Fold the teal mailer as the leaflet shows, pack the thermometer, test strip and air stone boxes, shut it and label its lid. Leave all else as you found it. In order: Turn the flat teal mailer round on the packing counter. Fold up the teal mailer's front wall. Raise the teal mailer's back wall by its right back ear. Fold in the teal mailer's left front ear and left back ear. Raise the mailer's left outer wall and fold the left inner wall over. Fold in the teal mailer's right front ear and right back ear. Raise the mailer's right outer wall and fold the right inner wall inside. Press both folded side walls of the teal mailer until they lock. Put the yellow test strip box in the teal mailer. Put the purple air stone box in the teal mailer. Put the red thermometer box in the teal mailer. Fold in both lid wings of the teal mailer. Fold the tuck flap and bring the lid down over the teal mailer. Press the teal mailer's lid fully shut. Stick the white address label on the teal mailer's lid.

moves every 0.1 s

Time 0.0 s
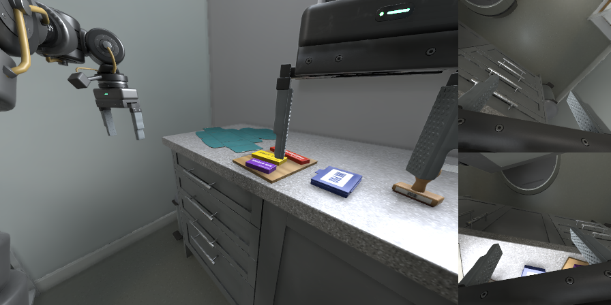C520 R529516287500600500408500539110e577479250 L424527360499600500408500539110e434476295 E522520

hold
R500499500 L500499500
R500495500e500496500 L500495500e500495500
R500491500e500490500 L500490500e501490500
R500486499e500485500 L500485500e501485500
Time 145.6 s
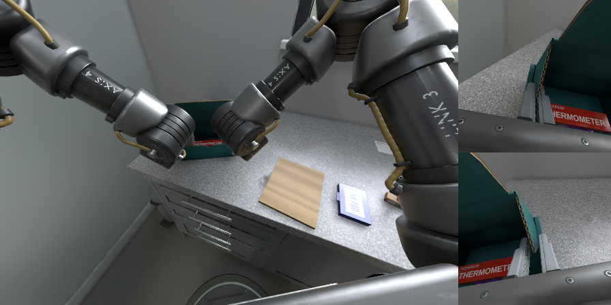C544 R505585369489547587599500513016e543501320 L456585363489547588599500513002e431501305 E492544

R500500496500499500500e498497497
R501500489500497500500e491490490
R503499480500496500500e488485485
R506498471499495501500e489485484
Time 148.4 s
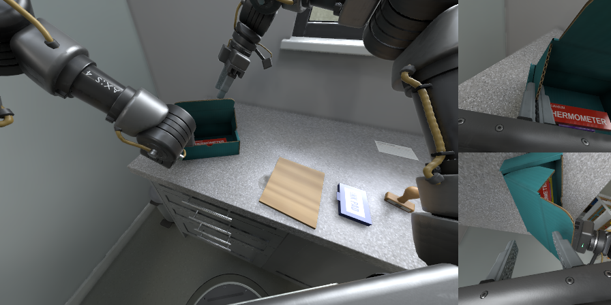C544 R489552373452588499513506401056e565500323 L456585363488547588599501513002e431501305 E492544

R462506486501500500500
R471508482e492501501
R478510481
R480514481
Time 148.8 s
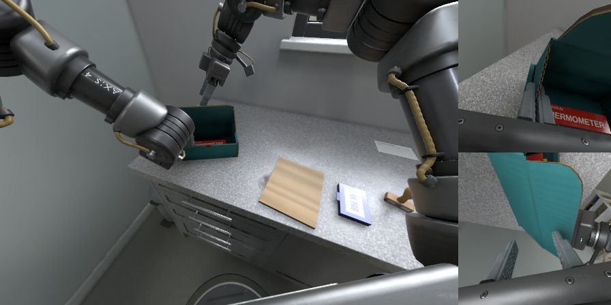C544 R478555366453588500513507401056e559501323 L456585363490546588599499513002e431501305 E492544

R481520485501500501500
R481526490503500501500
R485526496507500501500
R490522502511500502500
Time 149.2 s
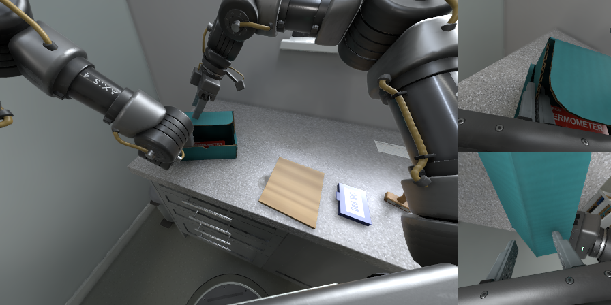C544 R472563363453588505513513402056e559505326 L456585363490546588599498512002e430501305 E492544

R494513503
R495505500500500501500
R494497498493500500500
R493492497491501499500
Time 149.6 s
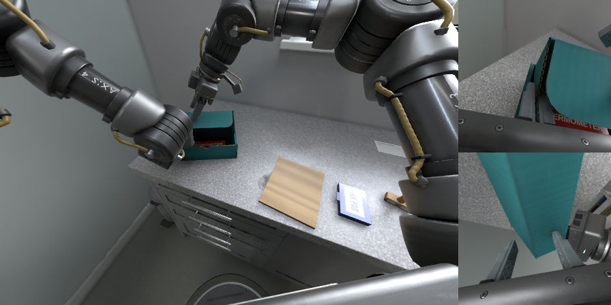C544 R470564363452588504513511402056e559506326 L456585363490547588599498512002e430501305 E492544

R494492498493501499500
R497495499
hold
hold
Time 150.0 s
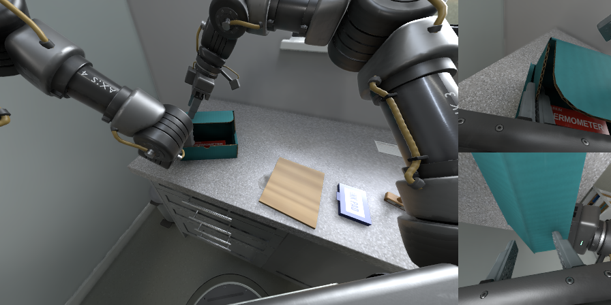C544 R469562362453588500513507401056e555505326 L456585363490547588599498512002e430501305 E492544

hold
hold
L500500501499499502514
hold
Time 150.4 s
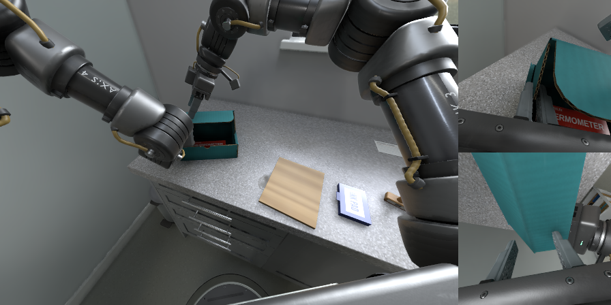C544 R469562362453588500513507401056e555505326 L456585363490547588599499512008e430501305 E492544

hold
hold
L500500499
L501500493500501500500
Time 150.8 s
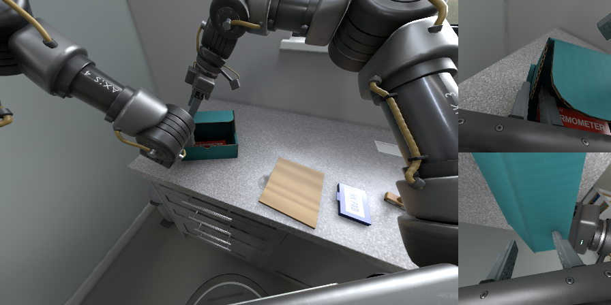C544 R469562362453588500513507401056e555505325 L456585363489547587599500513016e431501305 E492544

L502499485500503500500
L503498475500505500500e513486491
L501498469498505497500e509482487
L489497475491496489500
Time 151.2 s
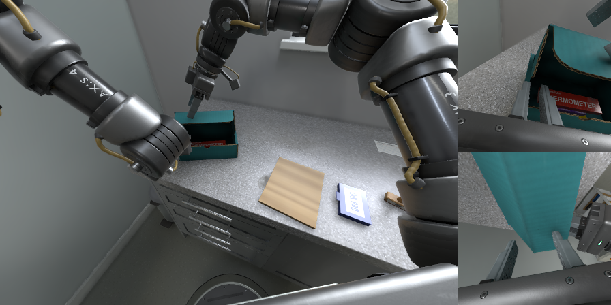C544 R469562362452588500513507401056e555505326 L456584353495549587600497508016e434496302 E492544

L475495487484487480500
L471496498478482474500
L475498503476481472496
L483500507476481470500
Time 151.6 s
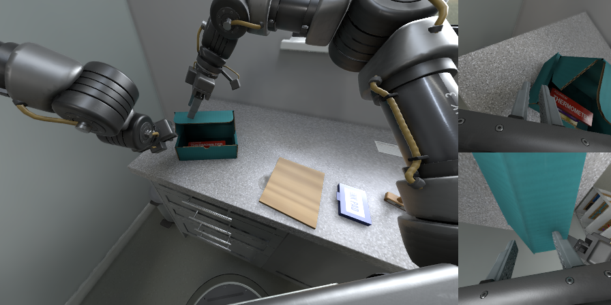C544 R469562362453588500513507401056e555505326 L447583352497574568588470536012e405494294 E492544

L489502511476481470494
L492504513476481470500
L493504514476481470500e468524497
L494503514476481470500
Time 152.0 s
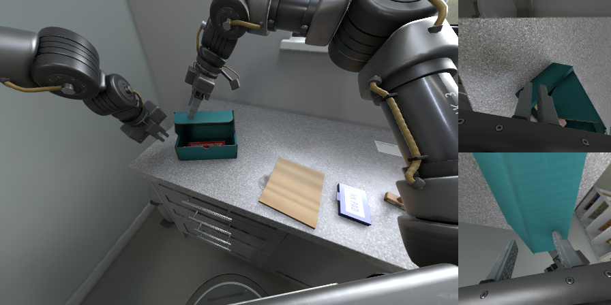C544 R469562362453588500513507401056e555505326 L443584357517589542558457569010e386503291 E492544

L494502514476482470497
L495501514476482470500
L495500515476482470500
L496500516476482470500
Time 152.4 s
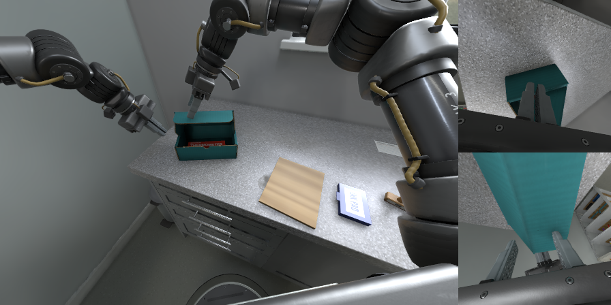C544 R469562362453588500512507401056e555505326 L441584363547586520521468592004e378515293 E492544

L496500519476482470497
L498501524477484471500
L501504530479488474500
L509511538485497482500
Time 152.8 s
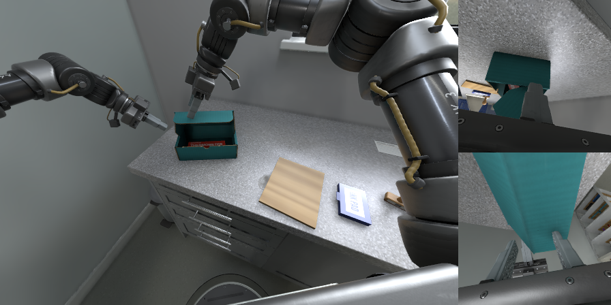C544 R469562362453588500512507401056e555505326 L440585373573567507494496600000e378530299 E492544

L517516544492506491500e566518545
L528518542498510498500
L536517534501510501500
L543514520501507501500
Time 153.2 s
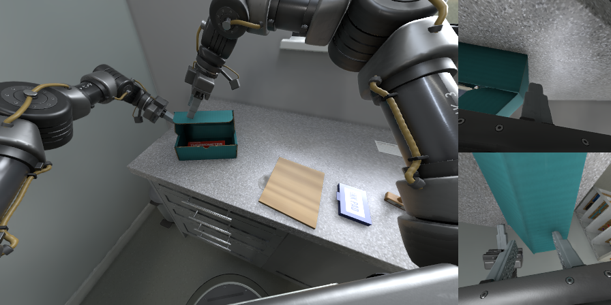C544 R469562362453588500513507401056e555505325 L452592388576564495507501600000e406539316 E492544

L543511506
L532506494
L516503486
L504500488
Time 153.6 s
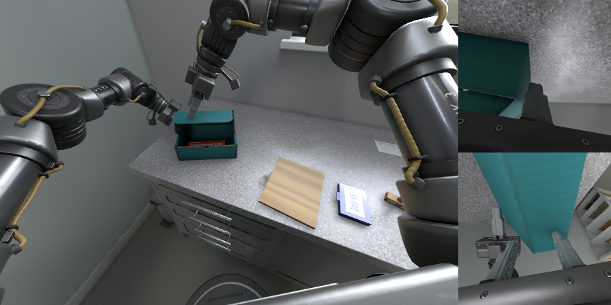C544 R469562362453588500512507401056e555505325 L462594385576565494508500600000e411541317 E492544

hold
hold
hold
hold
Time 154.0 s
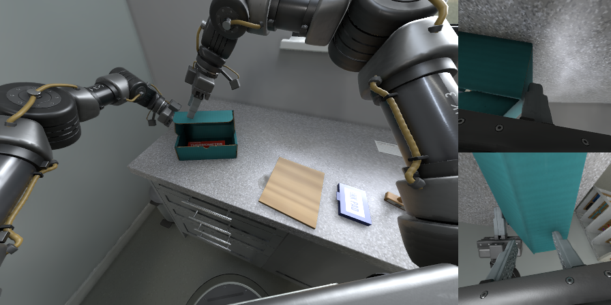C544 R469562362453588500513507401056e555505325 L463594385576565494508500600000e409540317 E492544

R495509497505504500500 L500500500500502500500
R491517493510508501500 L501500500500504500500
R492520493515507501500 L501500501500506500500
R496518496516503502500 L502500501500506500500
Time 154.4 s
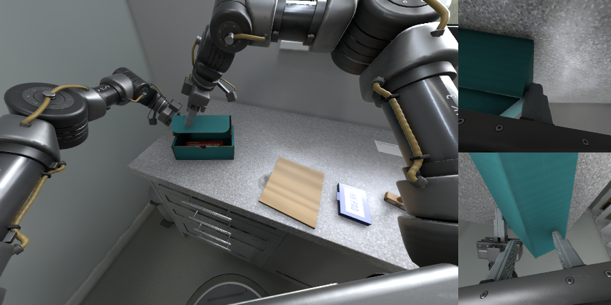C544 R466567360453587516505521402056e557507327 L463594385576565489514500599000e412540318 E492544

R498517499515500501500
R499518500511500501500
R499519501507500500500e502505503
R499521501504500500500e500507504
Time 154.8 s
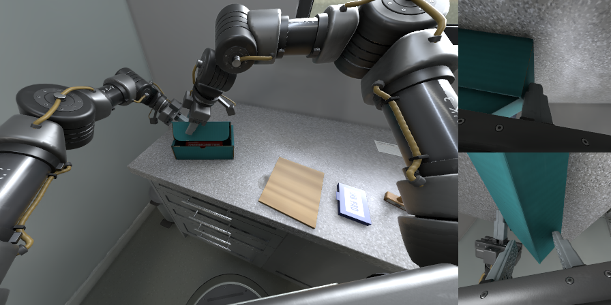C544 R466574360451583527505534406056e560509328 L463594385575565488515500599000e415541319 E492544

R499521501503500500500
R499520500503500500500
R499519499
R499518497500500500509
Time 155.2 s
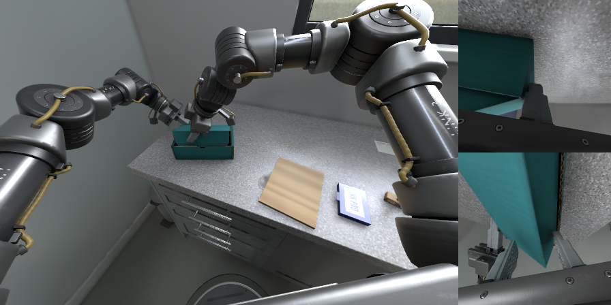C544 R466581359451582529505536407056e560512330 L463594385575565488515500599000e415541319 E492544

R500515495495500500500
R500511494490501500518
R500509493487500499500
R500509493485500499505
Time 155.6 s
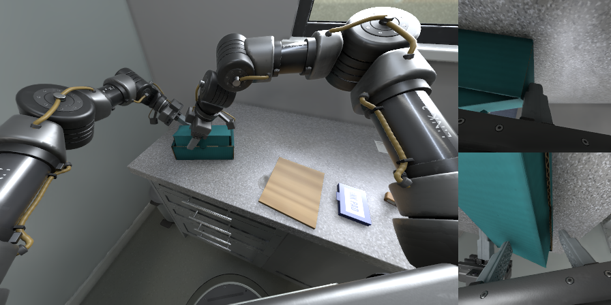C544 R466585356452586519505524403076e560516331 L463594385575565488515500599000e415541319 E492544

R500508494485500499500
R500508495486500499500
R500508497489499499500
R500508498492499499500
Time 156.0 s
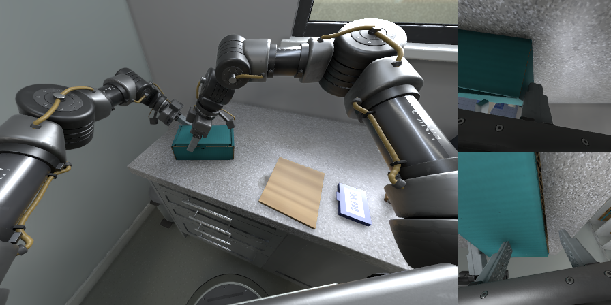C544 R466587355452588506505509401076e559519333 L463594385575565488515500599000e415541318 E492544

R500507498
R500506499
hold
hold
hold
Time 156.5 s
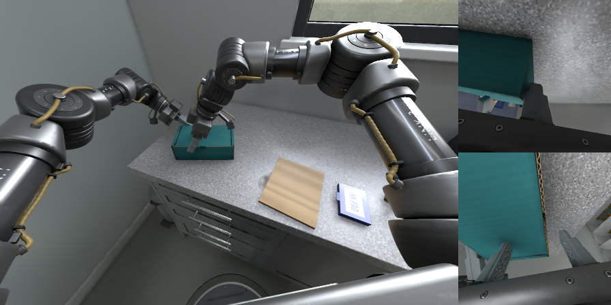C544 R466588355452588503505506400076e559520333 L463594385575565488515500599000e415541319 E492544

R500495499 L499500505
R500486499e498488495 L497497509
R500472499 L488486509
R505464497499501499488 L477473505
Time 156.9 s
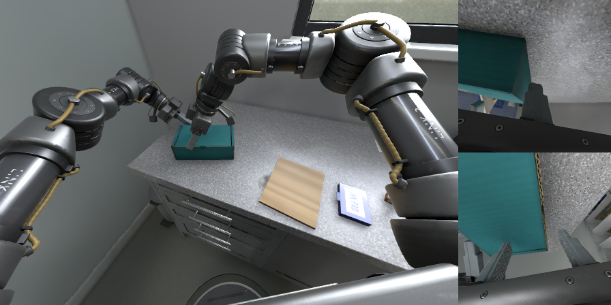C544 R466583355453588502505505400076e558516331 L461592387575565488516500599000e419543319 E492544

R518462491499503497500 L464463499503499500500
R534467485498506495473 L456463491505497500507
R546475481498508494500 L452470481508494500500e438458473
R552482478498509493485 L451479470511492501509
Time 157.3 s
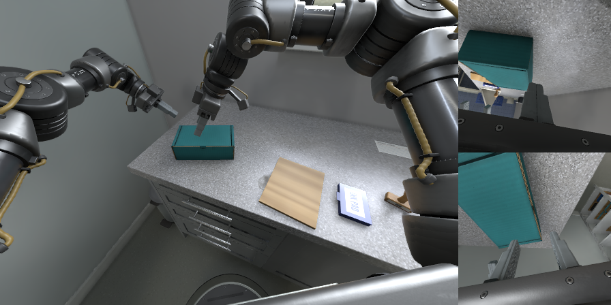C544 R478570350458591504498503400049e567507327 L445579385576565496511494599004e405531314 E492544

R554486478497510493500e539481484 L450485463513492502500
R554487477497510492485 L449486461514492502504
R554487477497509492500 L449486462515491501500
R555487477497509492487 L451486463514490501503
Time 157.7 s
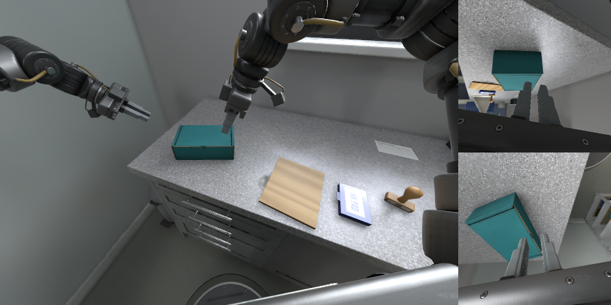C544 R500564341468594506485501401020e583500320 L425573371574565518499475597012e369528290 E492544

R555487478497509492500e534485478 L452487464514491501500
R552488479497509492493e531479472 L451487463514491502504
R543490483498507493500e525482474 L450487462514491501500
R531493486498505495500e518489481 L450486462514491501503
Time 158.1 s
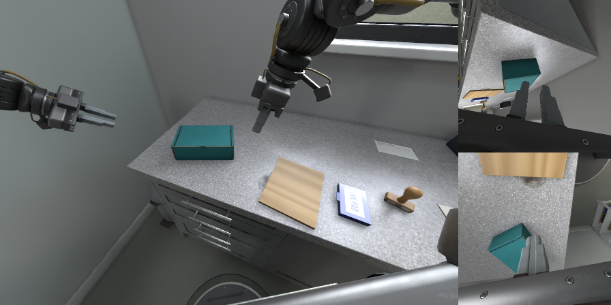C544 R519560333477597506473500404000e595494310 L404568356568561540487456589019e349533263 E492544

R517496492499503497500 L449487463513491501500
L449487464514490501504
L450487464514490501500
L450486463514491501503
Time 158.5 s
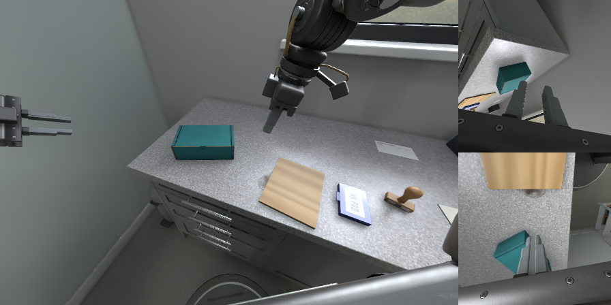C544 R524558331480598506471500404000e598492308 L384562341561552560476439576026e340543236 E492544

R500500500 L453486465513492501500
L456488468512492501500
L465490475509493501500
L476493482506495501500
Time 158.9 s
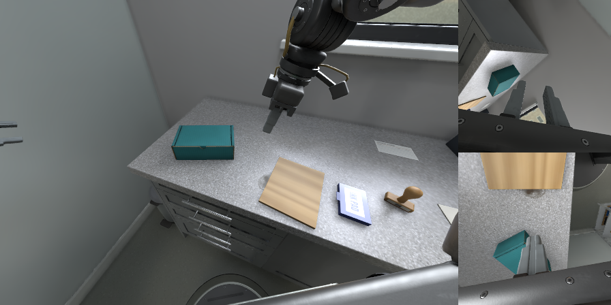C544 R524558331480598506471500404000e598492308 L367557328553541574470427562029e340552217 E492544

L488496491
L496499497
hold
hold
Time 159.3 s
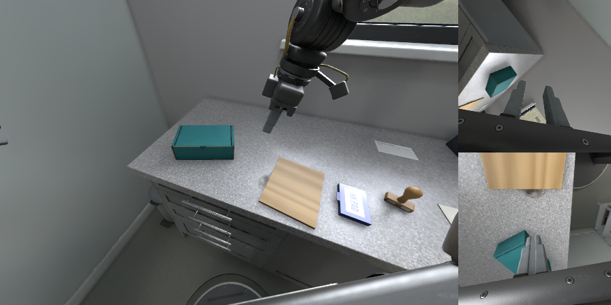C544 R524558331480598506471500404000e598492308 L363556326551540576469426559029e340554214 E492544

L500500500501500500500
hold
hold
hold
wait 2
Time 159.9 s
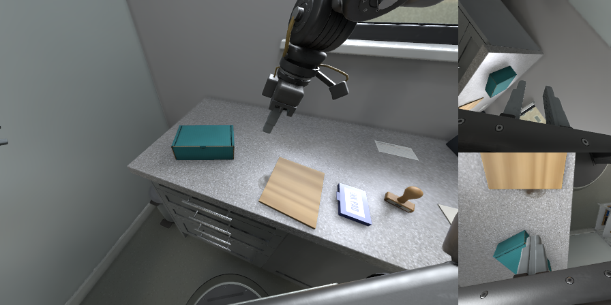C544 R524558331480598506471500404000e598492308 L363556326551539577469425559029e340554214 E492544

L501499500
hold
hold
L500500501
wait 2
B500500498
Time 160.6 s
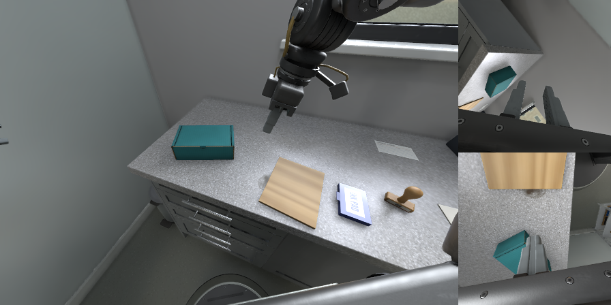C544 R524558331480598506471500404000e598492308 L363556326551539577469425559029e340554214 E492544

B500500494
B500500489
B500500483
B500500476
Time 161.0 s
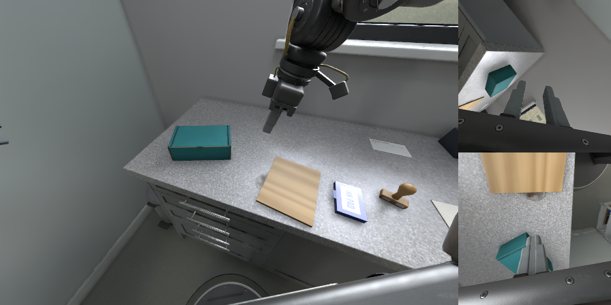C544 R524558331480598506471500404000e598492308 L363556326551539577469425559029e340554214 E492544

R501500500 B500500470
L502500501 B500500465
B500500460
B500500455
